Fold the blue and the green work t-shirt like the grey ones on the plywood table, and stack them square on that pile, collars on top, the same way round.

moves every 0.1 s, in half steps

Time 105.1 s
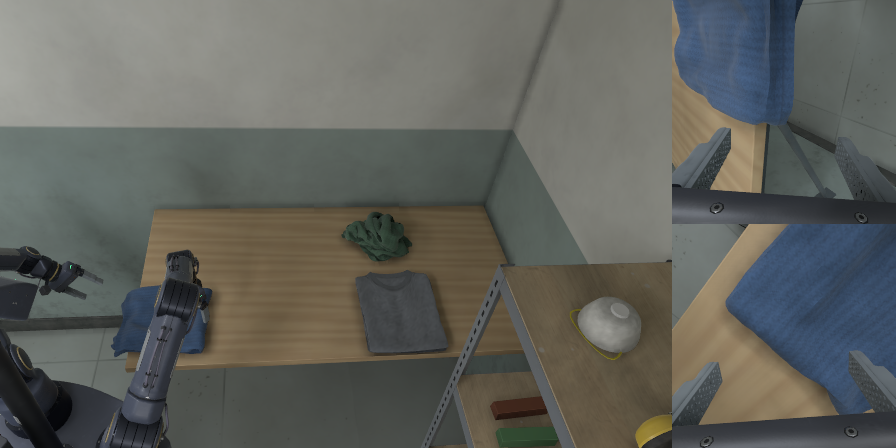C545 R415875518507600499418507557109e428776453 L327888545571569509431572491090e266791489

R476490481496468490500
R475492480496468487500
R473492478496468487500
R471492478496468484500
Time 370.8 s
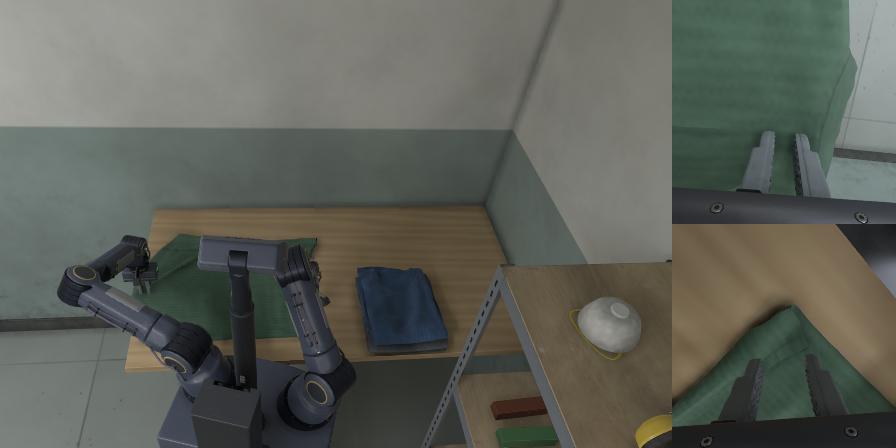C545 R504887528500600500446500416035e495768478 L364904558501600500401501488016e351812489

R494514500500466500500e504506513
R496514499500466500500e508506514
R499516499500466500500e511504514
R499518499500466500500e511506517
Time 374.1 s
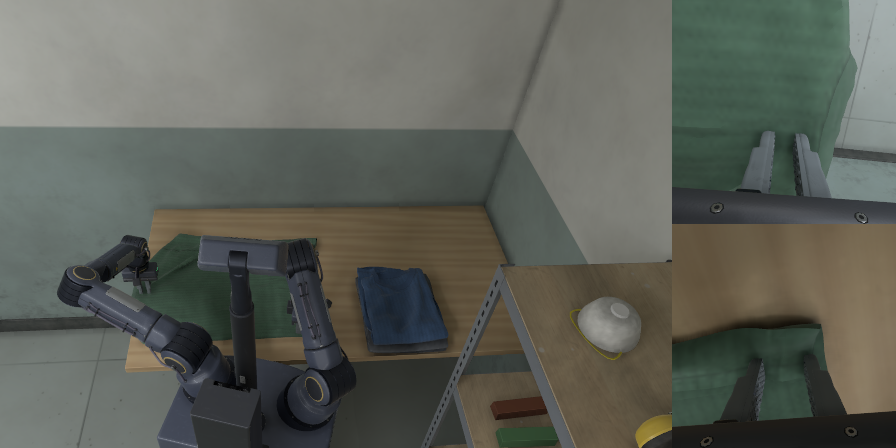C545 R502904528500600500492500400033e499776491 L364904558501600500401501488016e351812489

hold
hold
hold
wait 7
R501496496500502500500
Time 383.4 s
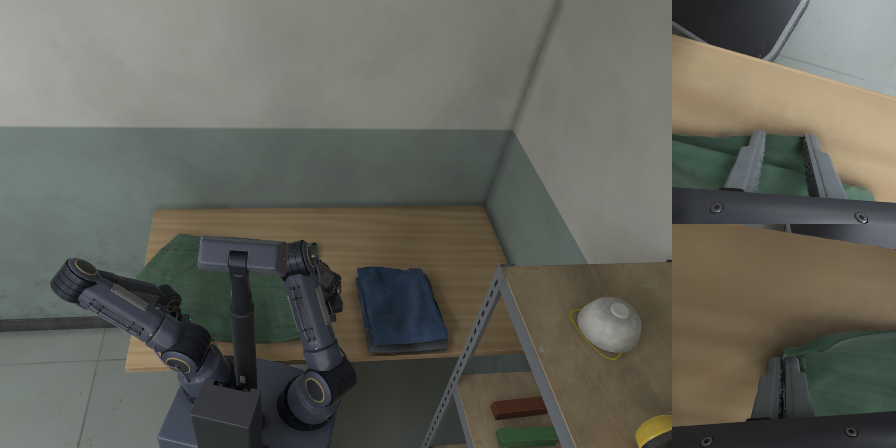C545 R522896525500600500405500467002e497774488 L403904501503599490404500472032e359788474

L501502499
L501504499
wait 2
L501502499500500500490
L501502499500500500490
L501502499500500500490
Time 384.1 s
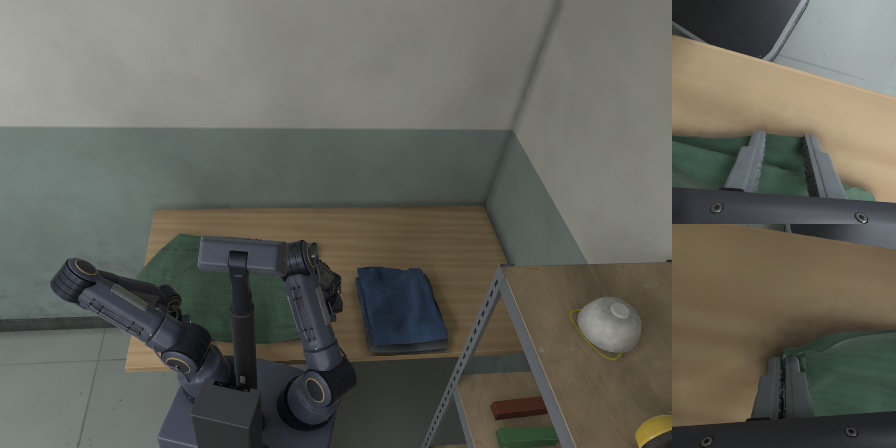C545 R522896525500600500405500467002e497774488 L403904501503600490404500472032e359789475

hold
hold
L500500497500500500490
L500500497500500500490
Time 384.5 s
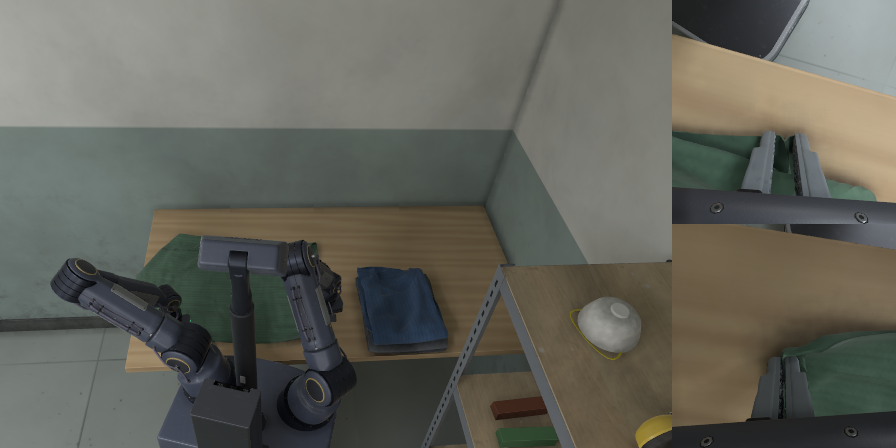C545 R522896525500600500405500467002e497774488 L403904501503600490404500472015e359789474

L500502497500500500494
L501502499500500500494
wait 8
L501500499
hold
L501502496
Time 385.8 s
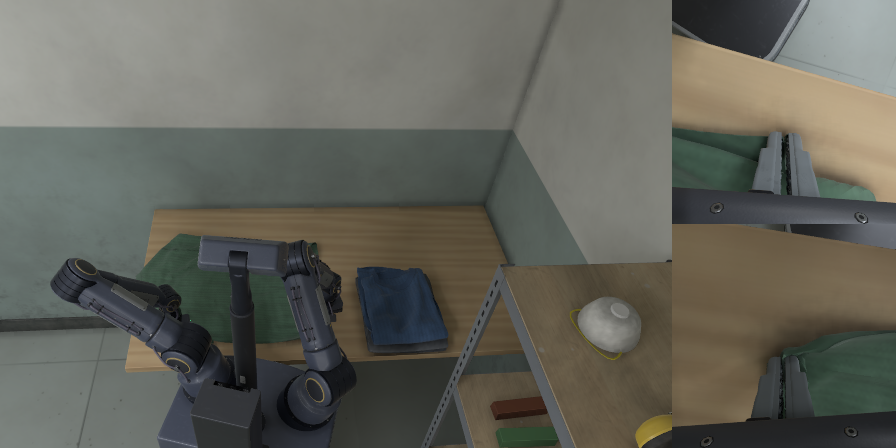C545 R522896525500600500405500467002e497774488 L403904501503599490404500472004e359789474

hold
hold
hold
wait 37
L502498493494502500500
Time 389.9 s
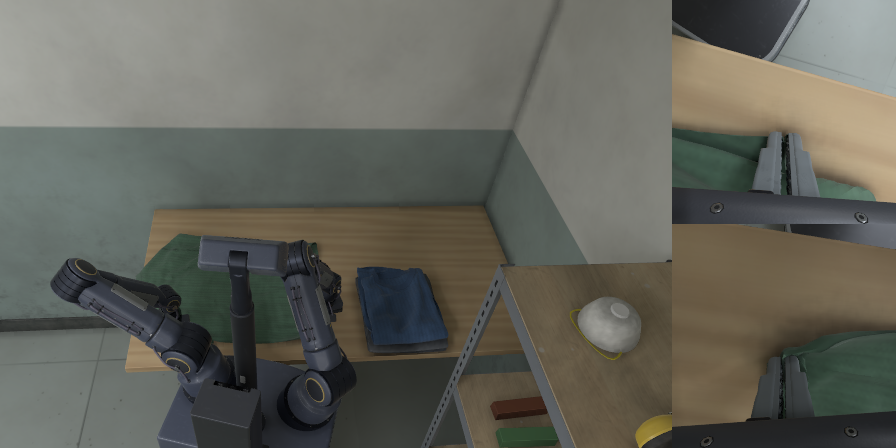C545 R522896525500600500405500467002e497774488 L403904501503599490404500472004e359788474

R500498497501502501500 L502494487487502498500
R500498497501504501500 L503488483483502497500
R501498496500506500500 L503482477480504494500
R503496494500506500500 L503478472475504494500
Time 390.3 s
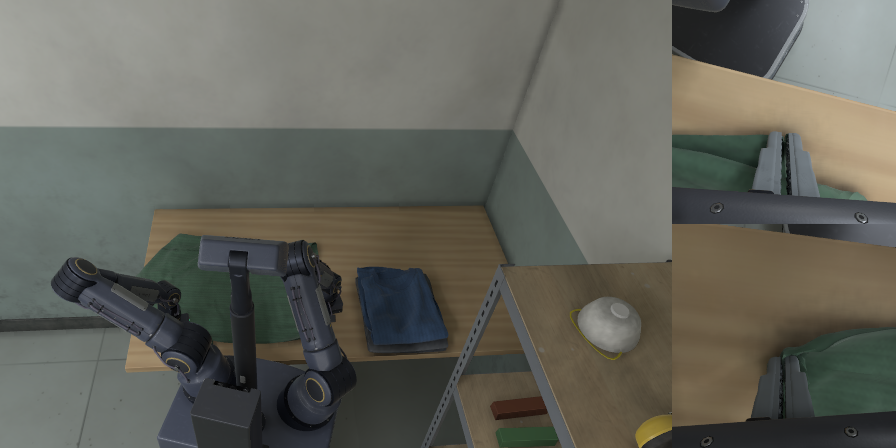C545 R522896525500600500404500470002e497773488 L403901498506597477403500474004e359788475

R503496494500508500500 L503476469470504493500
R501496496500508500500 L505476465470502493500
R500496494500510500500 L503476460470502493500
R502494493500510500500 L503476458470502493500
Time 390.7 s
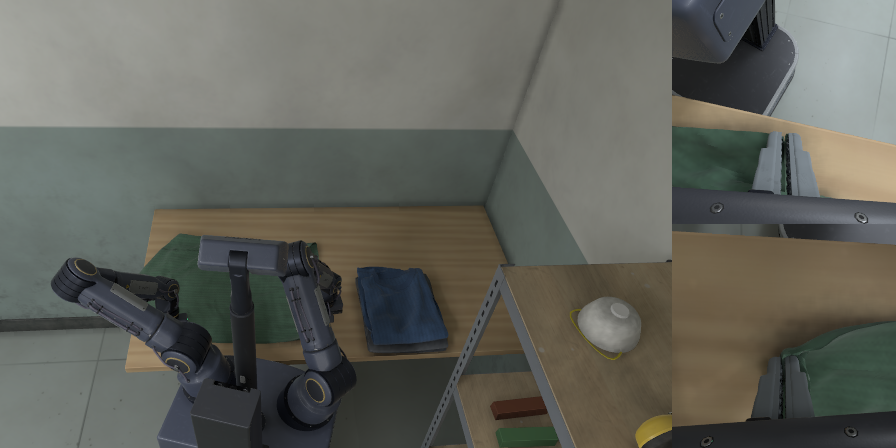C545 R522895524500600500403500477002e496773487 L404896490510589456403500476004e358789475

R502494493500512500500 L503478458473502493500
R500492494500516500500 L503470460475502494500
R500490494501520499500 L502460467479502495500
R501488496503522500500 L499452484487502498500
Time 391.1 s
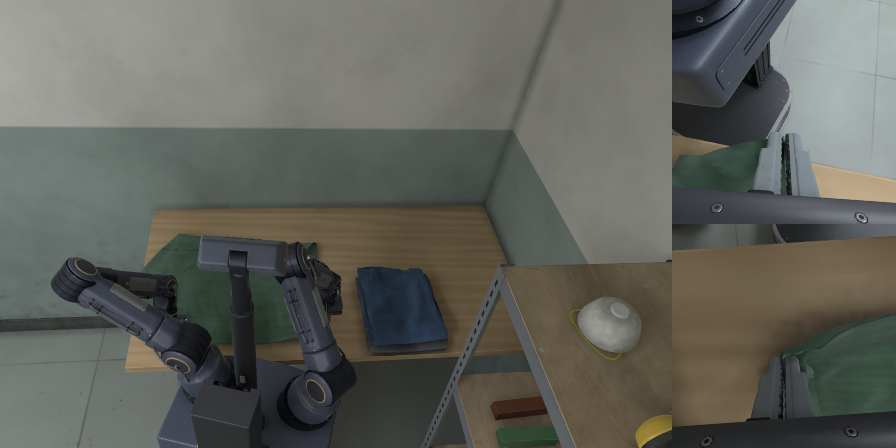C545 R521893524500600500401500489002e494773485 L404889483513580442402500478004e359789475

R501488499501522501500e485504493 L499450501496504501500
R501490501499522501500 L497450514
R500490503500522500500 L497450520503504500500
R500490503500520500500 L497452523
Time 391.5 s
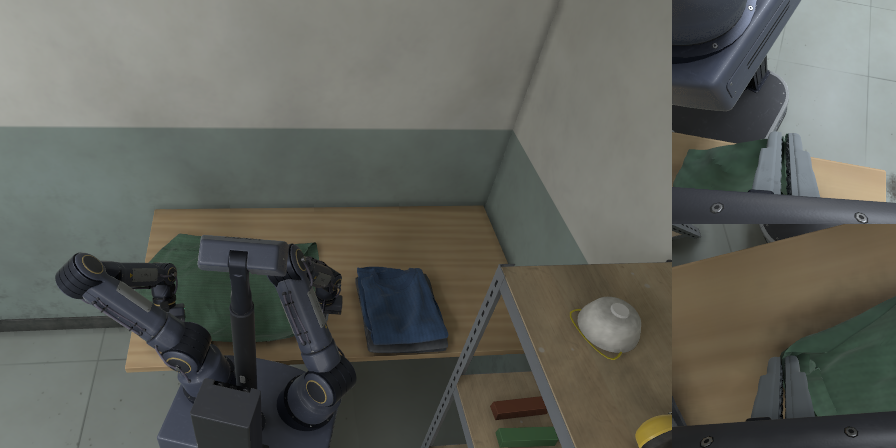C545 R521891524500600500400500505002e491773483 L403879487511581442402500481004e365780472

R500490503500520500500 L497452523503504500500
R500490506500522500500 L497456528503504500500e514484492
R500490506500524500500 L495458532503504500500e500498494
R500492506500524500500 L495462535503504500500e487512498
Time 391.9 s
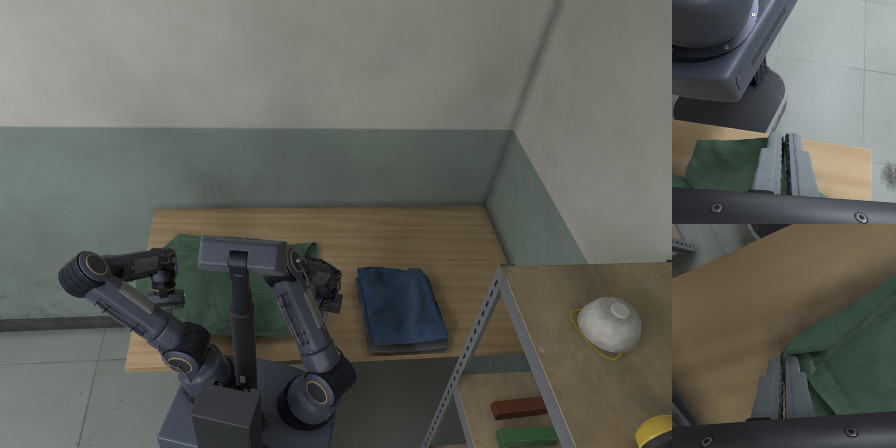C545 R521889526500600500402500521002e488774483 L402870494510582443401500483004e369776469

R500492508500522500500 L495466538e479522504
R498492510501522501500 L495468541504502501500e476528510
R498492510501520501500 L494472542504504501500
R500494511500520500500 L494474545504504501500
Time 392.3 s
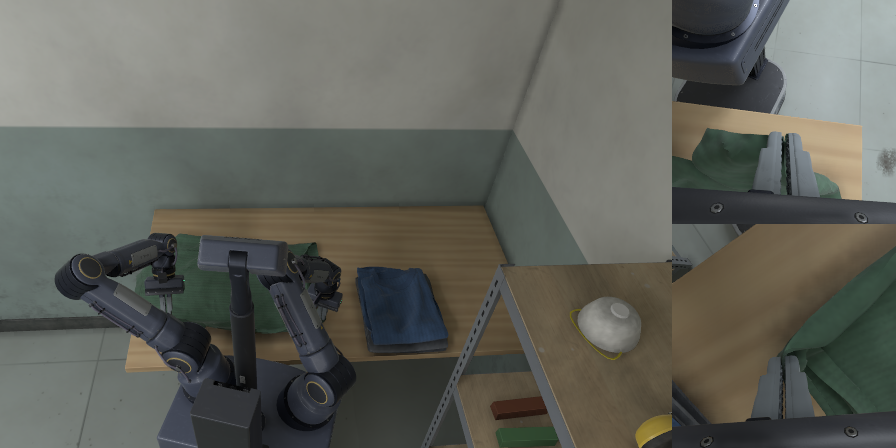C545 R521888528500600500407499536002e486776483 L400863503508583445401500486004e365780471

R498494513500520500500 L495478547504502501500
R497494514500518500500 L497482545504502501500
R497494511500514500500 L495486538503502500500
R500496508500512500500 L497490531503502500500
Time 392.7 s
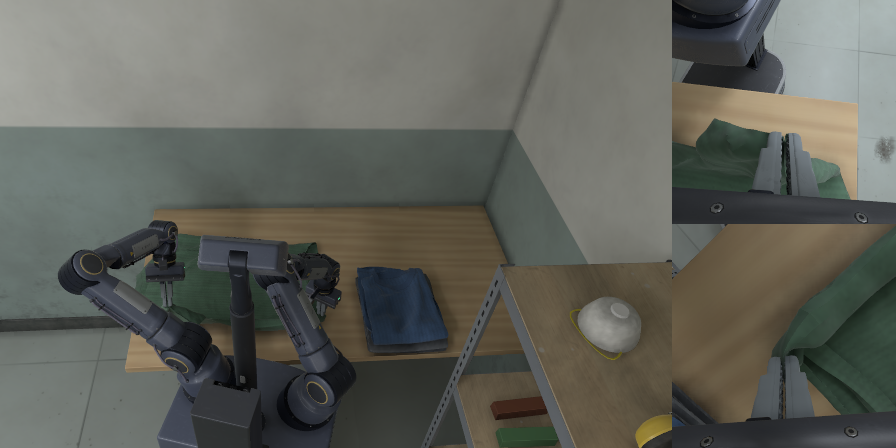C545 R520887531500600500412500547002e484778483 L399860513507585447401500487004e364783477

R500498506500508500500 L498494524
L500496511
R501498499501502501500 L500498503501500501500
hold
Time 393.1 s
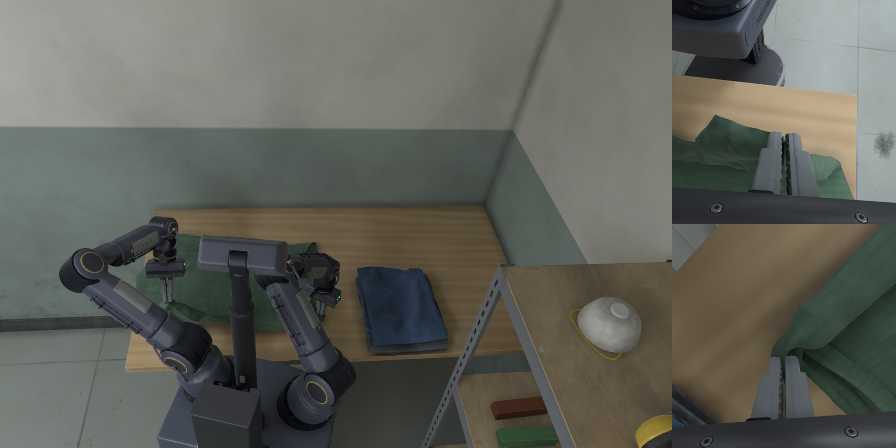C545 R520887532499600500414499550002e483778484 L399859515506585448401499487004e363784479

hold
R501500499
hold
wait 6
R501500501500506500500 L501498507
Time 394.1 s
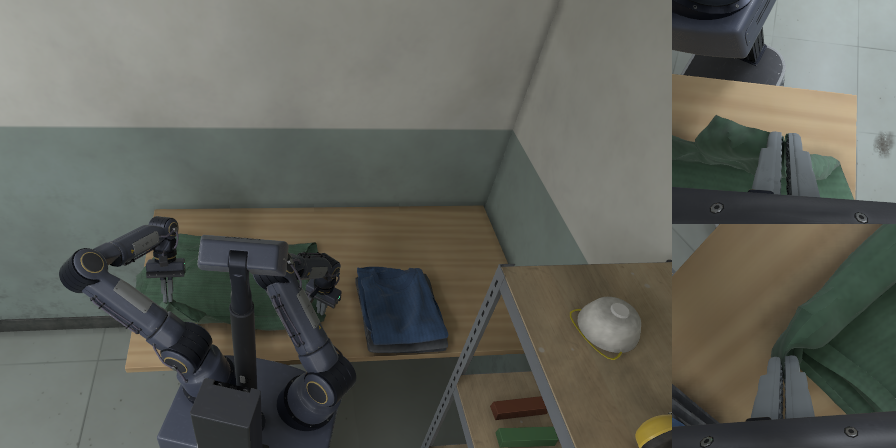C545 R520887532499600500414499551002e484778484 L399859515506585448401499487004e364784479

R500500506499510499500 L498498518
R500498511499516499500 L497500531
R500498514500520500500 L495502538
R501500516500524500500e484520510 L494502545501500499500
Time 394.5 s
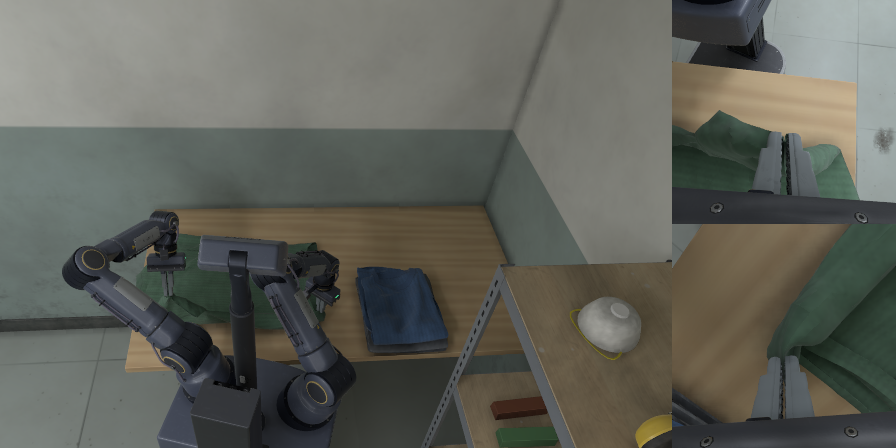C545 R519887535500600500421500561002e482780485 L398860523506585448401499487004e362787484

R500500517501526499500 L495504549
R498500516500528500500 L495506549
R500498517500530500500 L495508552
R501500516500530500500 L494508551
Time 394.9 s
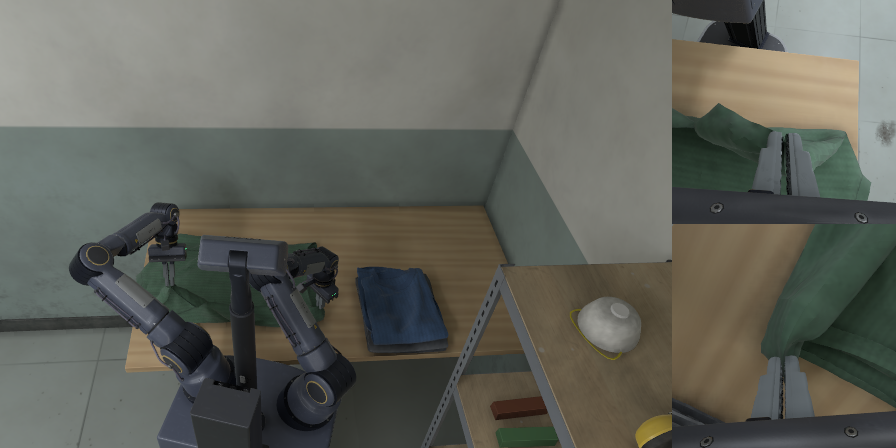C545 R519887539501600499436501576002e479785487 L396861535507585448401500487004e362794493

R500500517500528500500 L494510551
R500502514500526500500 L496514548
R500502514501528501500 L496518548
R500504514503528500500e489522511 L495522547
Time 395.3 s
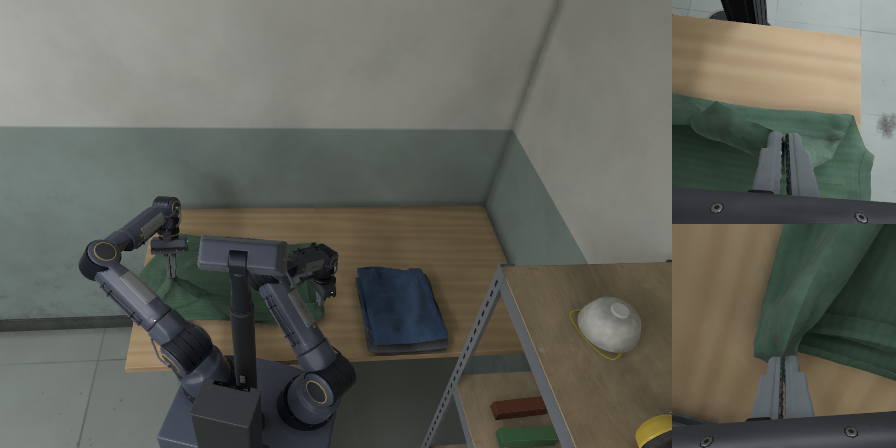C545 R519887543500600500453500588002e478788490 L395865545507585448401500487004e363801503

R501506513501526499500 L495526544
R500508511500524500500 L495530541
R501510510500524500500 L497532540
R501512510500524500500 L498534538
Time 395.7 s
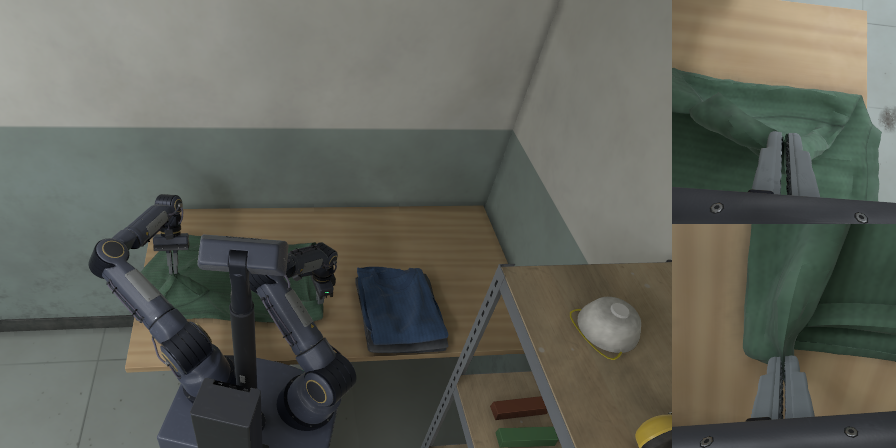C545 R519890546501600500469501595002e476792492 L394872555507585448401500487004e365808511

R500512508501524501500 L497536537
R498512510501524501500 L497538534
R501512510500524500500 L497540531
R501516510500524500500 L497542528
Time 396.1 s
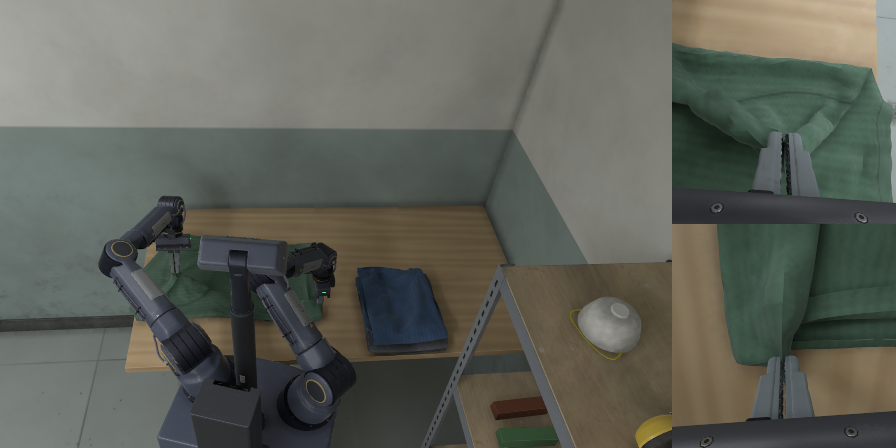C545 R518893548501600499487501599002e475795494 L392881563507585448401500487004e368815518

R503518509500524500500e493526513 L498544527
R501516507500520500500 L500540523
R501516504500516500500 L500538517
R501514504501514501500 L498530513
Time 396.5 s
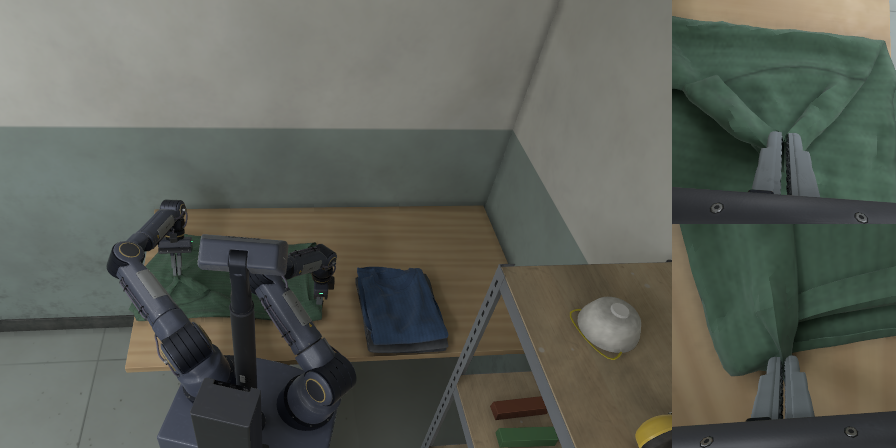C545 R518896550500600499501501600002e475800497 L392890567507585448401500487004e371822522

R503510503503512500500 L500524508
R503504500
L501502499
hold
hold
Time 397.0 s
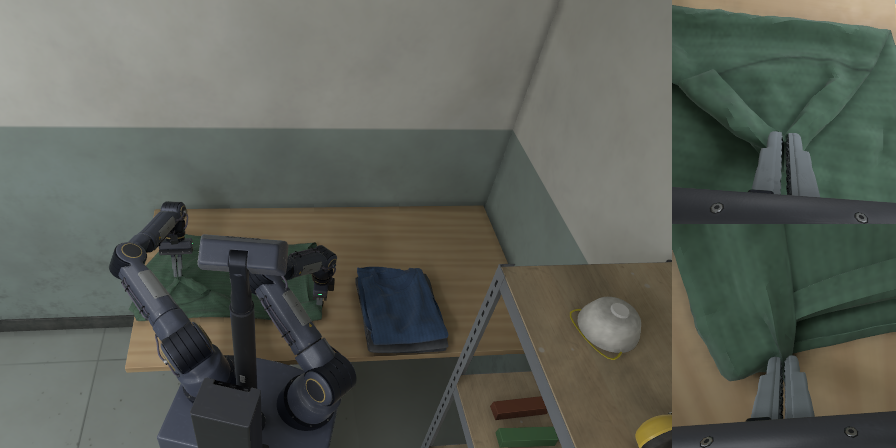C545 R519897550500600500505500600002e475801497 L392892568507585448401500487004e372825524

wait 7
R500502500499498501500 L500506503
R501506501 L498512507503500500500
R501508501500496500500 L500516508506500500500
R499508501500496500500 L500516508
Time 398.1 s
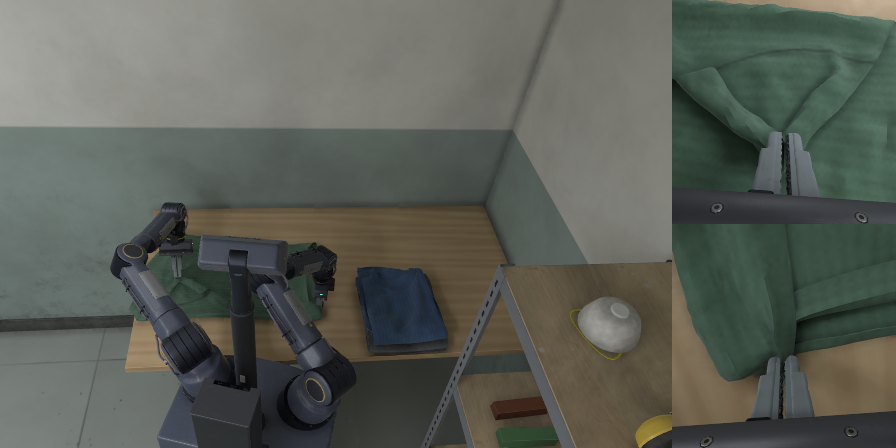C545 R519899551500600499503501600002e475802498 L392895570507586450401500487004e372826524

R499508501500496500500 L500516508504500501500
R501506501500496500500 L500514508504502501500
L501508504504502501500
R501500499
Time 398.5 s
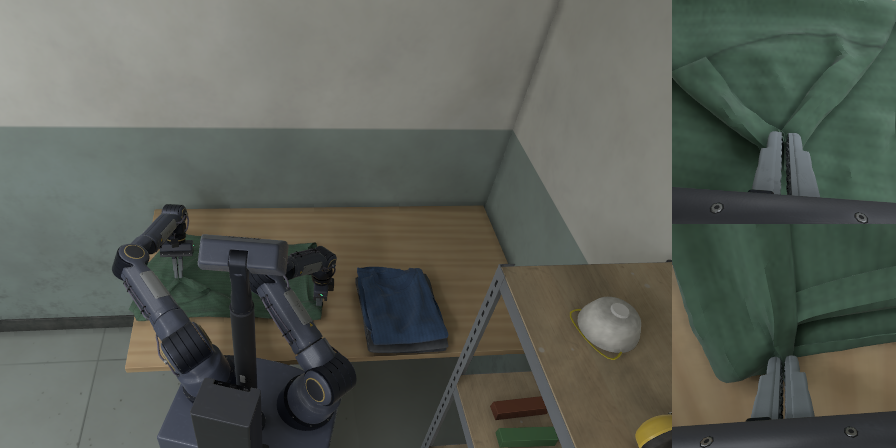C545 R518900552500600499500501600002e475802499 L391898572506588452401500488004e373828525

hold
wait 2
R501500499500500500516 L501498499500500500524
hold
hold
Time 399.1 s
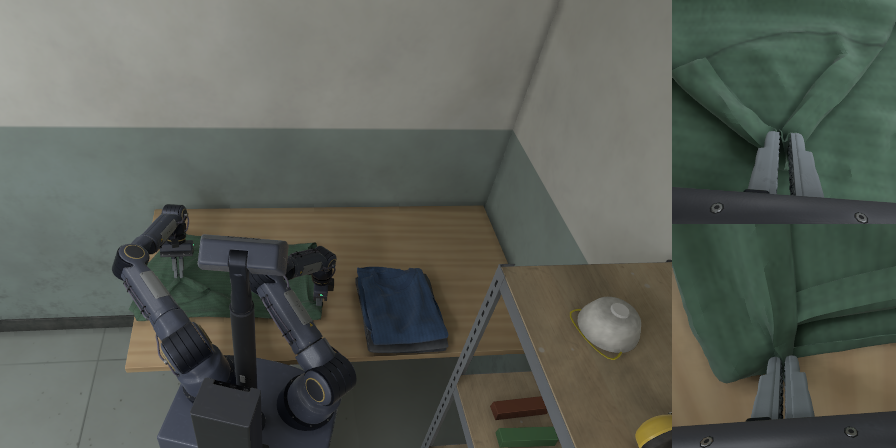C545 R518900552500600499500501600002e475803499 L391898572506588452401500488015e373828525

hold
hold
hold
hold
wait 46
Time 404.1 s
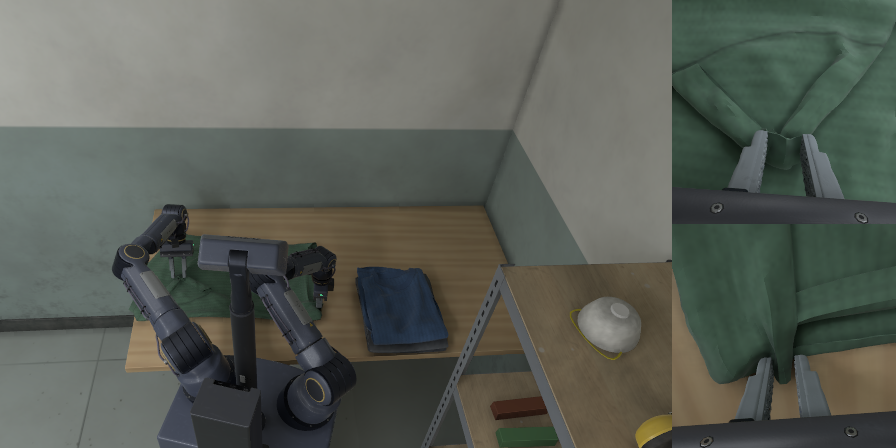C545 R518900552500600499500501600018e475803499 L391898572506588452401500488028e373828525

R500500503501498501500 L500500506506498500500
R500500508 L498504513511498500500
R500500517500494500500 L497504523517500503500
R498500521500492500500 L498504530520500503500
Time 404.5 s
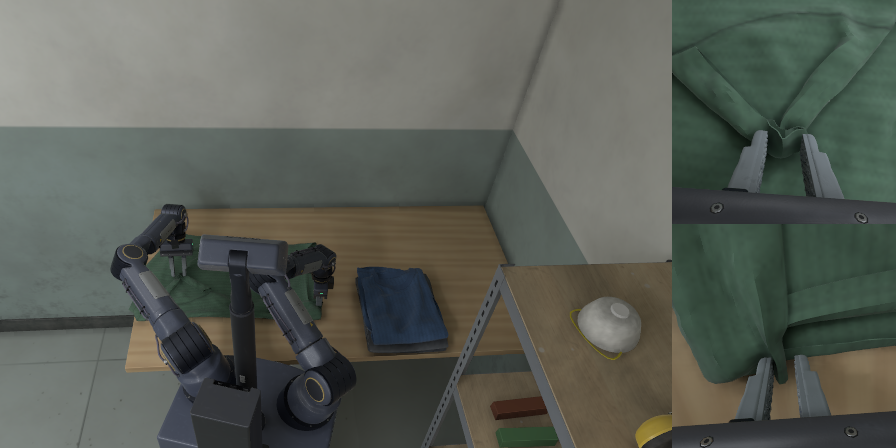C545 R518901555500600499497501600018e476803500 L391899576505592460401500487028e372827524

R497500523501488501500 L498502535523500503500
R497496523501482501500e504512510 L495498538525500503500
R497492523501478499500e506508509 L497494540525500503500
R494488520501474499500e507502507 L499494537525498503500
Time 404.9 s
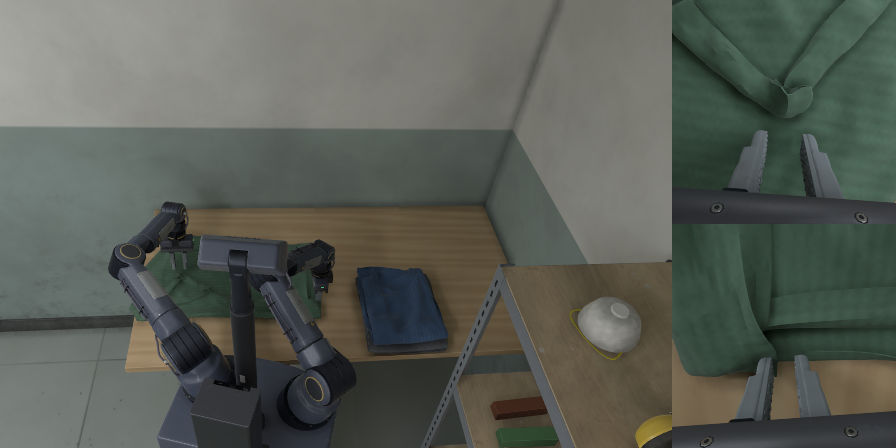C545 R517900560500600500484500599018e478805502 L390899585503597477401500487028e371825523

R491484517500472500500 L502488534523498503500
R488478514501472499500 L501480530523500503500
R486474508501472499500 L502474525520500503500
R483468505503472497500 L503470520518500502500
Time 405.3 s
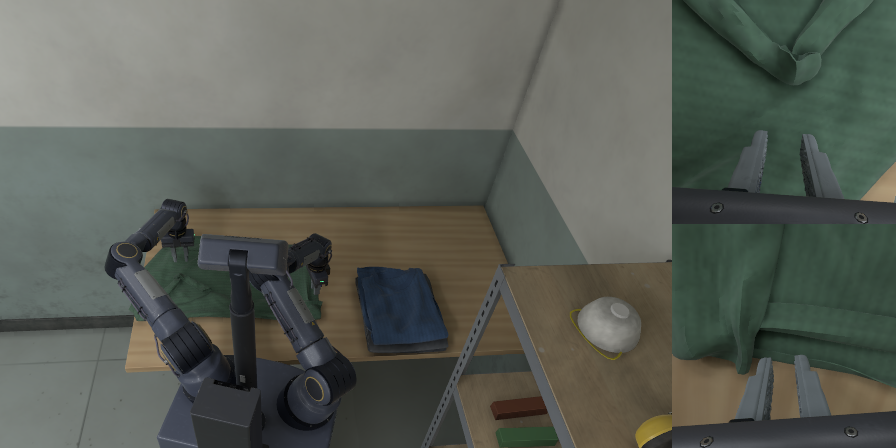C545 R514895563501600501463500593018e478803501 L390895591501600492401500487028e370822521

R482468504503474497500 L503468517516500502500
R480468503503478497500 L503466514514500503500
R483470500500480497500 L504468510513500502500
R486472500500482497500 L504470507510500502500
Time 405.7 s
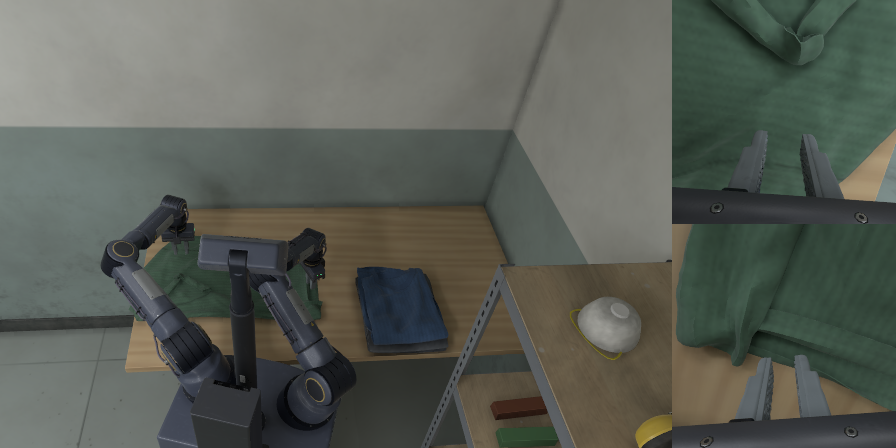C545 R510889564503600502449500586018e477799498 L390889594500600502401500487028e369817519

R489478497501486499500e489498489 L503478503506500500500
R492484497501490499500e490500490 L504482501506500500500
R497492497 L503490500
hold
